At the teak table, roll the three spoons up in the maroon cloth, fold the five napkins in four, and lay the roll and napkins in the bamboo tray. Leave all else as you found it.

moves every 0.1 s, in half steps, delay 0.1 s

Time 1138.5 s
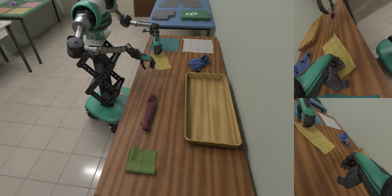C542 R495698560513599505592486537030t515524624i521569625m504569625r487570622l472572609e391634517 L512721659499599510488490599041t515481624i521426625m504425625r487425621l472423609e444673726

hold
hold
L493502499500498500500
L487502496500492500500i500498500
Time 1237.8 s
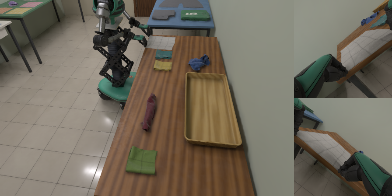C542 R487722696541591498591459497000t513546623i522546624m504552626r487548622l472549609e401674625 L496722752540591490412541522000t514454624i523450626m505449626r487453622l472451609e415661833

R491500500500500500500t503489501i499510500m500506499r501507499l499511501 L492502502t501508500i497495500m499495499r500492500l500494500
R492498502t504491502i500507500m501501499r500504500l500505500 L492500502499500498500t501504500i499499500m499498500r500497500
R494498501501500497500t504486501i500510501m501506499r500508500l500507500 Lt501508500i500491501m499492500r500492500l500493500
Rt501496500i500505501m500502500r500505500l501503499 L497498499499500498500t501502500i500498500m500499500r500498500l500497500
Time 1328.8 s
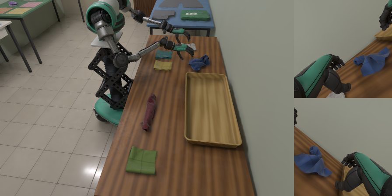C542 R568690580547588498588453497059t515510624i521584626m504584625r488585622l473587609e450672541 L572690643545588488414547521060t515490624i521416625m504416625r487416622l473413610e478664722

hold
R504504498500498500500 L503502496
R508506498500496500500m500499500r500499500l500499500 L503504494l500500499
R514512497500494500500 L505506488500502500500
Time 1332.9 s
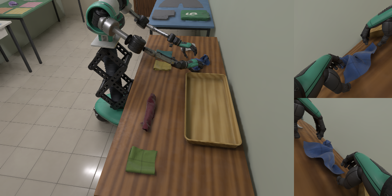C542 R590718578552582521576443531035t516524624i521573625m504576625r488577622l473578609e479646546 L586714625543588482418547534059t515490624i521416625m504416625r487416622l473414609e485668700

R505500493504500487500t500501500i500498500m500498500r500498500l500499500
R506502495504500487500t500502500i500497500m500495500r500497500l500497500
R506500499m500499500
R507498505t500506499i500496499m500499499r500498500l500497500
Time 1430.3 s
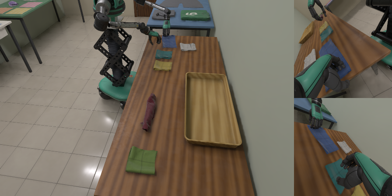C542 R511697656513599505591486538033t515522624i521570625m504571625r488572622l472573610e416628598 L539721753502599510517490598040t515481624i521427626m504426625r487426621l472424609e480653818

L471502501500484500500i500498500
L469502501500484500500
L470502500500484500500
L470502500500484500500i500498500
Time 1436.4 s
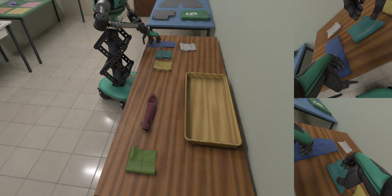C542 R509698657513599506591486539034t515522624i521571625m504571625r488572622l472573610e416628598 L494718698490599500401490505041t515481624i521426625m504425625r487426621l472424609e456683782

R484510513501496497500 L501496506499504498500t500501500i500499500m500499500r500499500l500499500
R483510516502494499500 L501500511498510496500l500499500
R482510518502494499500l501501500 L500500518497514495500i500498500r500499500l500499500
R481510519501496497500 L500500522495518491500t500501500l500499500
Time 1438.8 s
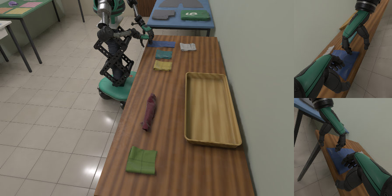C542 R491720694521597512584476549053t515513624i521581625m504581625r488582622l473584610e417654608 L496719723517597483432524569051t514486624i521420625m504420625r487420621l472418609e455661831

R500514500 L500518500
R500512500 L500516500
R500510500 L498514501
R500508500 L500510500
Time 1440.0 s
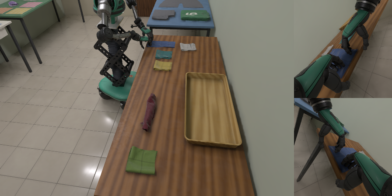C542 R490724695523596513583473549047t515517624i521579625m504580625r488577622l473579610e415656609 L495724723519596481433527569047t515483624i521421625m504420625r487424621l472422609e452663830

R488500506505500493500t499503500i500495500m500495500l500497500 L486500498492500493500i500505500l500504500
R486500507505500493500t500504500i500495500m500495500r500495500 L486500498492500493500t500496500m500505500r500505500
R485500506503500494500t500504500i500495500m500495500r500496500l500497500e485500501 L487502500492500493500t500497500i500504500m500505500r500504500l500504500
R485500506503500494500t500504500i500495500m500495500r500495500l500497500 L483500498492500493500t500497500i500504500r500505500l500505500
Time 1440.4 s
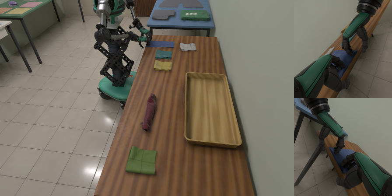C542 R488724696528595516582468548037t515522625i521573625m504574625r488572622l473576610e411657610 L492724722524594476434534567038t515479624i521427625m504425625r487428621l472426609e447664831

R487500505503500494500t500504500i500495500m500495500r500495500l500497500 L484500499492500493500t500497500m500505500l500505500
R488500506503500494500t500504500i500495500m500495500r500495500l500496500 L486500498495500494500t500496500i500504500m500505500r500505500l500505500
R494500505503500496500t500505500i500495500m500495500r500496500l500496500 L492500497i500504500m500505500l500504500
R500498504t500505500i500495500m500495500r500495500l500496500 L498498496499500498500t500496500m500505500r500505500l501505500
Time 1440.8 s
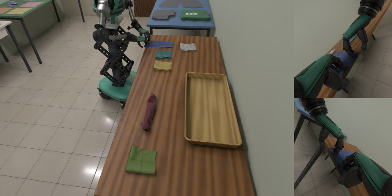C542 R485724697532593518580463547026t515526625i521567625m504568625r488566622l472572610e408657610 L489724722528592471436540565030t515476624i521431625m504431625r487434621l472432609e442665832

R505498502t500505500i500495500m500495500l500495500 L504498495t500496500i500504500m500505500
R505498502t500502499i500498499m500499499r500495500l500493500 Lt500496500i500504500m500505500r500505500l500505500
R505498502t500510498i500495499m500497499r500495500l500491500 L504498495t500496500m500505500
R504498503t500504500i500495500m500495500l500496500 L504498495t500496500i500504500m500505500r500505500l500505500
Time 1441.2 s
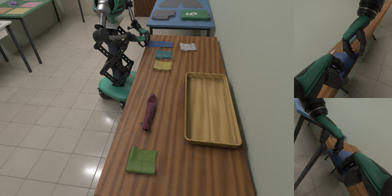C542 R486723698532593519580463547017t515531624i521562625m504564625r488561622l472565610e408657611 L490723721529591471436541565020t515471624i521436625m504436625r487439621l472437609e442666831

R505498504i500497501m500496501r500497500l500495500 L504498495t500496500i500504500m500505500
R505498504t500501501i500497500m500496500r500496500l500495500 L504498498t500496500i500504500m500505500r500505500l500505500
R505498502t500503500i500495500m500495500r500495500l500494500 L504498498t500496500i500504500m500505500r500505500l500505500
R505498502t500504500i500495500m500495500r500495500l500493499 L504500495t500496500i500504500m500505500r500505500l500506500
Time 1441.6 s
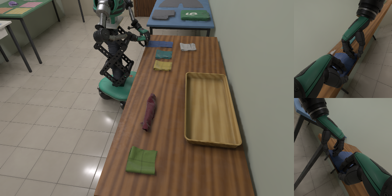C542 R487723698532593519580463547008t515536624i521558625m504559625r488556622l472558610e409658611 L490723720529591471436541565011t516467624i521440625m504441625r487444622l472442609e443666831

Rt500505500i500495500m500495500r500495500l500494499 L503500496t499496500i500504500m500505500r500505500l500506500
Ri500494500m500494500r500495500l500494500 Lt499495500i500504500m500505500r500505500l500506500
Rt500505500i500494499m500494500r500495500l501496500 Lt499495500i500504500m500505500r501505500
Rt500506500i500494499m500494500 Lt500495500i500505500m500501499
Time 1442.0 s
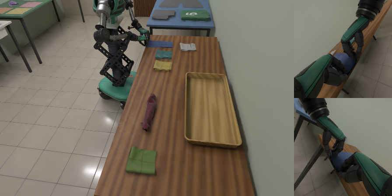C542 R487722699532593519580463547000t515539625i521553626m503555626r488550622l472551609e409658611 L491722720529591471436541565002t515462625i521445625m504445626r487450622l472449610e443666830

R499504498500500500500t500507500m501499499 Lt500494500i500505500
R499504498t500508499i499495498l500499500 Lt500493499i500506499r500501500
Rt501512495i499493497m501493497 Lt500492499i499507498
Rt502521492i498489496m500489497 Lt501492497i499505498m501502499
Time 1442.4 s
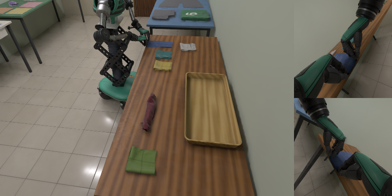C542 R487722699533593519580462547000t515542626i522550626m504555626r488547622l473549609e409658611 L491723720529591471436541565000t515460626i522447626m503445625r488452622l472451609e443666830

Rt503527489i498485494m501487496 Lt501483493i498510496m501505498
Rt504525489m501488495 Lt503476489i498514494m501507497
Lt503474489i499515494m500507497
Rt504525489i499485493
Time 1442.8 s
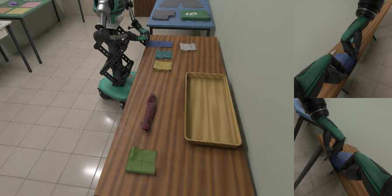C542 R487722699533593519580462547000t513544625i520550625m504553627r488547622l472549609e409658611 L491722720529591471436541565000t515459625i520447626m504446625r488453622l472451609e443666830

hold
Lt502475489
hold
Ri498486494 Li495514494m501507497
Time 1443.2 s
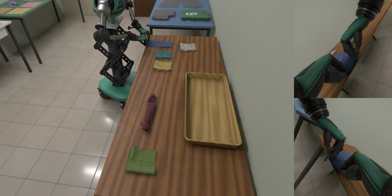C542 R487722699533593519580462547000t513544625i522549625m503553627r488547622l472549609e409658611 L491723720529591471436541565000t514455624i525449626m503445625r488453622l472451609e443666830

hold
hold
Lt505481491
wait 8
R501504497 L501500502
R501500497 L501498502
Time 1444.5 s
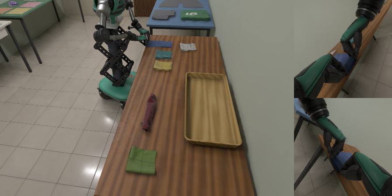C542 R487722699533593519580462547000t512544625i519550625m503553627r488547622l472549609e409658611 L491722719529591471436541565000t512453623i522450625m503443626r488453622l472451609e443666830

R501496497 L501492502
R499490498 L503488501
R500486500 L503486501
R500486500 L501486502
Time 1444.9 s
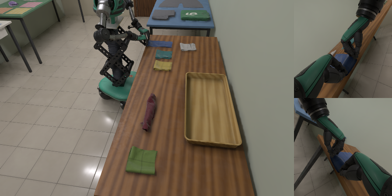C542 R487721699532593519580463547000t512544625i519550625m503552627r488547622l472549609e409657611 L491721720528591471436540565000t512453623i521450625m503443626r488453622l472451609e444666831

R502490499 L498488501
R502492499 L500492500
R500494500 L500496500
hold
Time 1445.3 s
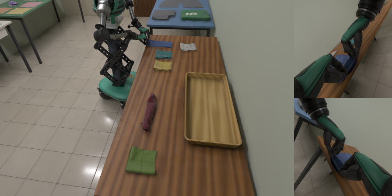C542 R488719699532593519580463547000t512544625i519550625m503552627r488547622l472549609e410657610 L491719720528591471436541565000t511453623i521450625m503443626r488453622l472451609e444665831

hold
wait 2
R501500497t505522491i501486494m501490495l500501500 Lt506484493i498510496m501508497r500499500l500499500
Rt505513495i501491496m501493496r500502500l500503500 L501500502t505493497i499504498m501506498r500497500l500497500
R504500498t504497499i501503500m501503498r500508500l502505499 L503500501t504509501i500493500m501499499r500489501l500490500
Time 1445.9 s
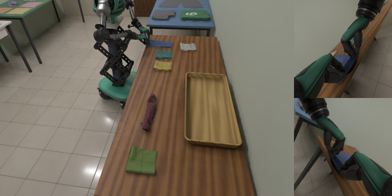C542 R487719699532593519580463547000t512544625i519550625m503552627r488547622l472549609e410656610 L491719720528591471436541565000t511453623i521450625m503443626r488453622l472450609e444665831

Rt503498500i501502500m501499498r500505500l500504500 L504500500t504507502i500495501m501503499r500493500l500494500
R504500500501500497500t503492500i501508500m501504498r500508500l500506500 L504500498t504514502i500487501m501497499r500490500l500491500
R504500498t503495500i501503500m501501499r500502500 L504500498497500499500t502507501i500495500m500499499r500497499l500497500
R505502497t502491500i500508500m501507500r500507500l499509500 L504500498t500509500i500493500m500493500r500493500l500493500e506498499
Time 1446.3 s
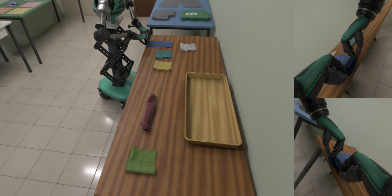C542 R488719698533592519580462547000t515539624i521554625m504555625r488555622l473555609e410656610 L491719719528591471436541565006t515463625i521442626m504443625r488442622l472441609e445665831

R506502499t500498500i500502500m500502500r500502500l500504500 L504500498t500501500i500499500m500499500r500499500l500498500
R506500499502500499500t499494500i500507500m500507500r500507500l500508500 L505500497t500505500i500495500m500494500r500494500l500493500
R504500500t500498500i500503500m500503500r500503500l500503500 L505502497t500501500i500499500m500498500r500498500l500497500
R504502498t500493500i500508500m500508500r500508500l500508500 Lt500507500i500493500m500493500r500492500l501492500
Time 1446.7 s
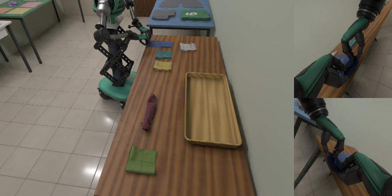C542 R489719698534592520579461547012t515533624i521560625m504560625r488560622l473563609e410657610 L492719719529591470436541565015t515468625i521438626m504438625r488438622l472436610e446665831

R504502498499500498500t500489500i500511500m500511500r500510500l500511500 L503502501t500512500i500489500m500489500r500489500l501490500
R504504498t500487500i500512500m500512500r500511500l500512500 L504502500t500514500i500489500m500489500r500489500l500489500
R503506501r500509500 L504506500t500508500
R503508501 L502508499
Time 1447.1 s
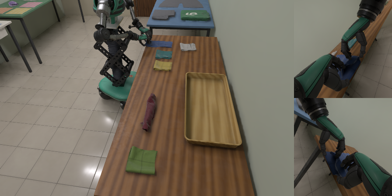C542 R490720698534592520579460547035t515522624i521572625m504572625r488572622l472575609e410657610 L493720719529591470436541565039t515480625i521427626m504427625r488426622l472424610e446665831

R503510501 L502512499
R502514499 L502514499
R502516499 L502514499
R502514499 L503514501
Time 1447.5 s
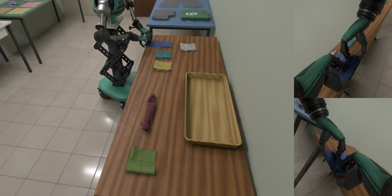C542 R491722698534592520579460547040t515519624i521574625m504574625r488575622l472577609e409658611 L494722719529591470436541565041t515482625i521426626m504425625r488425622l472423610e445666830

R502512499 L503512501
R500510500 L500510500
R501506502 L500508500
hold
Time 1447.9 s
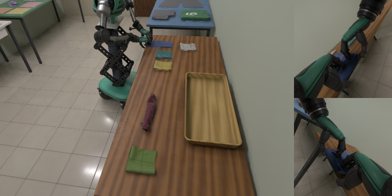C542 R491725698534592520579460547040t515519624i521574625m504575625r488575622l472577609e409660612 L494725719529591470436542565041t515482625i521426626m504425625r488425622l472423610e445667829

hold
hold
R498500501502500499500t500504500i500499500r500495500l500496500 L497502499499500498500t500496499i500502499r500504500l500504500
R496500502503500496500t500508499i500497500m500499500r500494500l500495500 L496502500496500497500t500490499i500505499m500502500r500506500l500506500
R495500503504500495500t500504500i500496500m500496500r500497500l500497500 L495500498495500496500t501483497i500509499m500504500
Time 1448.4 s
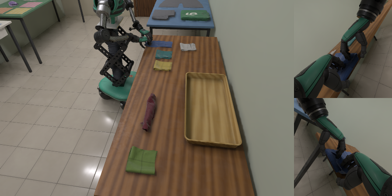C542 R491725698535591520579460546038t515521624i521574625m504574625r488573622l472575609e409660613 L494725719530590470437543564039t515480624i521427625m504425625r488427622l472425610e444667829

R495500503502500495500t500506499m500498500r500497500l500497500 L495500498495500496500t502478495i500511498m500506499
R495500503502500495500t500500501r500499500 L494500497495500496500t502481494i500511497m500507498r500503500l500503500
R495500503503500494500t500503500i500496500m500495500r500497500l500497500 L495500498495500496500t501487496i500511498m500507499r500505500l500505500
R495500503503500494500i500496500e485506506 L496500497495500494500m500505499
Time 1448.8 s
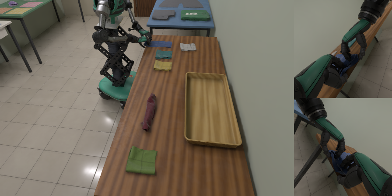C542 R490725698538590522577456546030t515526624i521570625m504572625r488569622l472571609e405661614 L492725718532588466438547563012t518460620i521436624m504431624r488432622l472430610e441668829

R496498505503500494500t500504500i500495500r500496500l500496500e484506508 L497502499495500494500t499493498i499508499m500504500r500504500l501504500
R496500505503500494500m500495500e481508510 L495502498495500494500t499497499i499505499r500504500l501504500
R495500503504500495500t500504499m500499499r500495500l500495500 L495502498495500494500t498502502i500502500m500501501
R495500503503500494500t500501500i500498500m500499500r500498500l500498500 L495502498495500494500t498507503i500499501m500499501r500503500l500503500
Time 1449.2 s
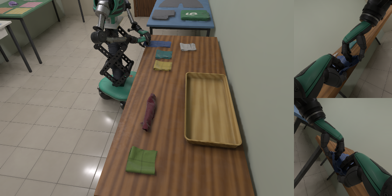C542 R489724699542587524575451545022t515529624i521565625m504567625r488565622l472567609e402663616 L492724718536585463440552561003t517457620i520440624m504436624r488437622l473435610e437669829

R495500503503500494500t500501500i500499500r500497500l500497500 L493502499495500494500t499506503i500500501m500500501r500502500l500502500
Rt500508498i500495499m500497500r500497500l500497500 Lt500501501i500502500m500501500r500503500l500503500
Rt501517494i500491497m500495498 Lt500497499i500504499m500502500
Rt502521492i500489496m500494498r500498500 Lt500495499i500505499m500503500r500502500l500502500
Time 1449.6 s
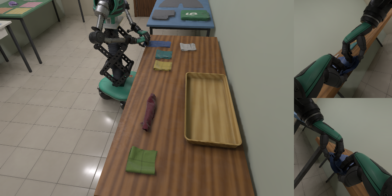C542 R488724700545585526573448544014t515534623i521562625m504565625r488561622l472563609e397664618 L491724718539583460442556559009t516462623i520440625m504436625r488440622l473438610e433670828

R500500500t502514495r500498500l501498500 Lt500499500i500502500m500501500
Rt501505499i499494499 Lt500502501r500501500l500501500
Rt500500501i499496500m500500501 Lm500501500r500502500l500502500
Rt500501500i499495499m500499500r500498500l500498500 Lt499503501
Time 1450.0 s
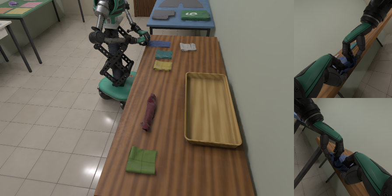C542 R488724700545585526573448544000t516545620i521558624m504560623r488559622l473561609e397664618 L491724718539583460442556559007t516461623i521441625m504438625r488442622l473440610e433670828

Rt500499501i500496499m500499501r500497500l500498500 Lt499503501i500501500
Rt500497502i500498500l500498500
Rt500495502i500499500m500500501
Rt500495502r500499500l500498500 Lt500502500r500501500
Rr500499500
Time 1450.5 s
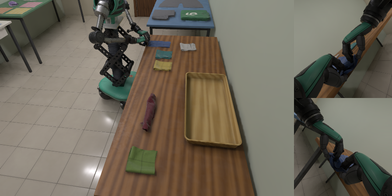C542 R488724700545585526573448544003t516540622i521558625m504560624r488556622l473558609e397664618 L491724718539583460442556559010t515464624i521441625m504438625r488443622l473442610e433670828

Rt500497501
Rt500497501i500500501 Li501500500
hold
Lt500497500i500502500
R500500500499500503500t500498501i500501500r500502500l500502500 L500500500502500504500t501493499i499504499m500502500
Ri500499500m500501501l500503500 L500498500t501488497i499506498m500503499
R502498499497500504500t500504499i500496499m499500500r500499500l500499500 L500498500505500504500t502483493i500510496m500506498l500501500
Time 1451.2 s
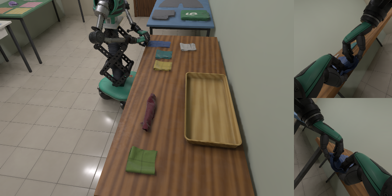C542 R488724700544586526574449544009t515536624i521559626m504560625r488556622l473558609e397664618 L490724718538584461441555560006t516461623i521442625m504439625r488444622l473442610e433670828

R500498500497502504500t501511497i500493498m500498500r500497500 L501498502505500504500t502484493i500510496m500506498r500502500l500502500
R499496498497500504500t502518493i500489496m500495498l500497500 L501496502
R499496498498500505500t502519492i500489496m501495498l500498500 L498496501502500504500t501489495i499510497
R499496498498500505500i499489496m500496498r500499500 L498496501505500504500t501489495
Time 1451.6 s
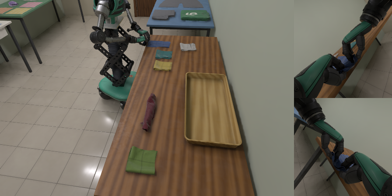C542 R488723700542587525575451544000t516543622i521556625m504557624r488554622l473556609e400663616 L490723718536585463440552561000t516454621i521443624m504443624r488445622l472443610e435670829

R500498500497500504500 Lt501491496i499509497
Rr500499500l500499500 Lt500497499i499506498m500500501r500501500l500501500
Ri499488496m500498500 Lt500498500
Rt502514494 Lt500499500i500505498
